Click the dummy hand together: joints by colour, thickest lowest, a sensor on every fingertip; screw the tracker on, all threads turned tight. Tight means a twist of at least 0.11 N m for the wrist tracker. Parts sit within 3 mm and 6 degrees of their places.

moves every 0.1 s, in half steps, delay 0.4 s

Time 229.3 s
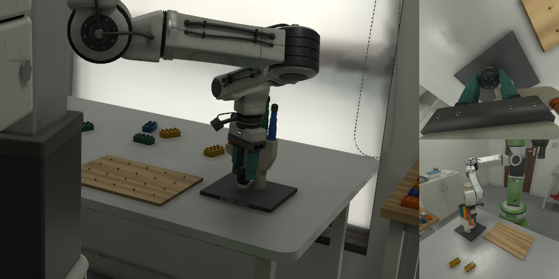C517 R530643653500600500463500593043e542551574

R500500500500574500500e498518494
hold
hold
hold
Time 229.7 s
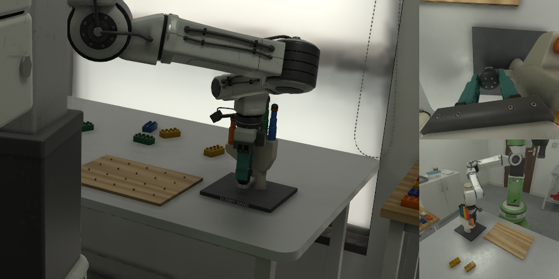C517 R530643653500600500546500589043e542557572

R500500500500496500510
R500500500500484500506
R500500500500446500500e502484509
R500500500500406500500
R500498500500384500500e503470513
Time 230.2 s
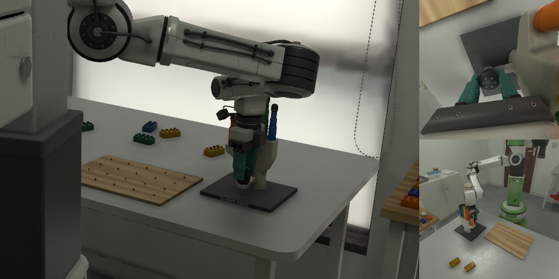C517 R530643653500600500556500583043e542557572

R499498498500380500500
R499498498500378500500e501472514
R498500501500378500500
R500500500500380500500e500474513
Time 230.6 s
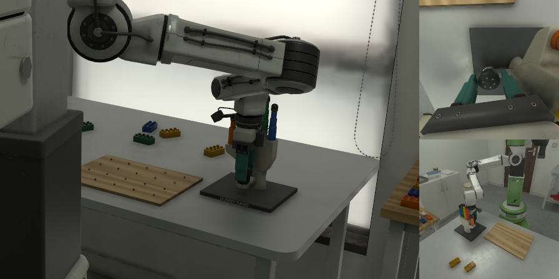C517 R530643653500600500512500599053e542553573

R500500500500380500500
R502498499500380500500e498478514
R500500500500380500500
R500498500500378500500e498476514
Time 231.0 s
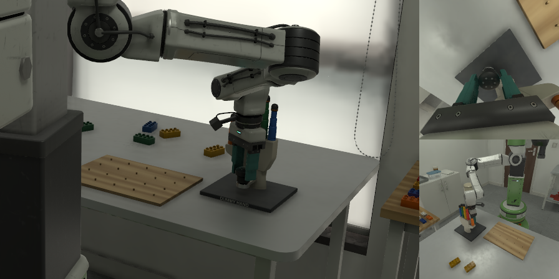C517 R530643653500600500432500573049e542548576

R499500498500378500500
R500498500500380500500
R500498500500380500500e499480511
R500500500500380500500
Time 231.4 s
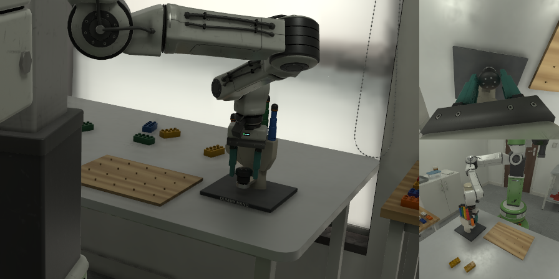C517 R530643653500600500400500495049e542543578

R500498500500378500500e498480510
R500498500502378499500
R500500500500388500491e498484507
R500500500500432500500
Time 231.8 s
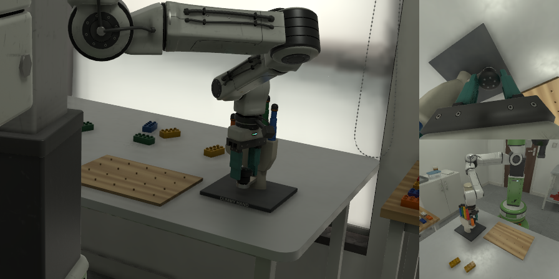C517 R530643653500600500440500420049e542540580

R500498500500486500500
R499500498500550500500
R500500500500596500500e502508493
R500500500500616500500
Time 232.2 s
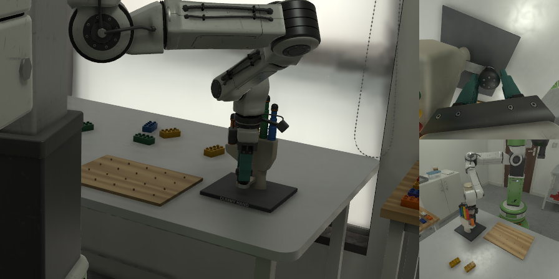C517 R530643653500600500516500401049e541537582

R500500500500620500496
R500500500500622500500e502518493
R500500500500622500500
R498500501500620500500e501516494
